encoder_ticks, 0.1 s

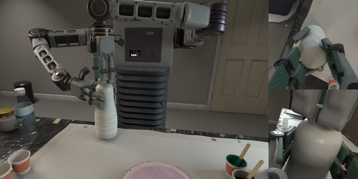R joints 90 70 -115 119 19 23 -126, 516 -94 178, 31 94 -14, 95 -32 -2, 70. L joints 102 9 -90 85 -78 93 -150, 513 -102 252, 0 0 -100, 72 69 0, 43. Torso joints 265. Camera 1095 102 415, -93 -14 -33, -16 99 1
3076,2849,736,3407,2266,2315,609,70,3212,2150,1029,3016,1156,3111,344,43,265

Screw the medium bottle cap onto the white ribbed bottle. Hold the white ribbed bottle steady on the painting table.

3079,2846,733,3403,2262,2323,614,84,3212,2149,1029,3014,1156,3111,337,57,265
